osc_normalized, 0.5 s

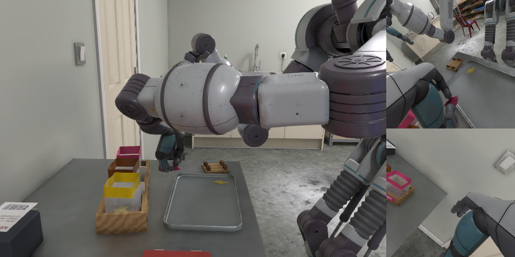R 667 -189 209, 0 0 -100, 100 0 0, 119, tips 21 -14 152, 30 130 154, 6 130 155. L 690 200 90, -2 -2 -100, 46 89 -3, 6, tips 24 -38 133, 27 -73 135, 9 -55 85. Base. Camera 713 1006 418, -10 -96 -26, -99 10 0

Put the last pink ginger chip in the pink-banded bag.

[0.000, 0.000, 0.000, 0.000, 0.000, 0.000, -1.00, 0.000, 0.000, 0.000, 0.000, 0.000, 0.000, 0.000, 0.000, 0.000, 0.528, -0.476, 0.176, 0.000, 0.000, 0.000, 1.00, -0.001, -0.006, -0.005, -0.004, 0.008, 0.002, 0.000, -0.003, -0.021, 0.000, 0.000, 0.000]
